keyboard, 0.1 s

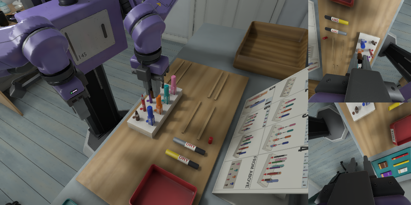R -230 384 326, 0 100 0, 70 0 -72, 25. L -34 408 415, 1 100 0, -89 1 45, 16. Base. Camera 610, -6 74 67, 100 7 0

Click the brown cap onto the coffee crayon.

L> a14 f17 w2 e1 x16
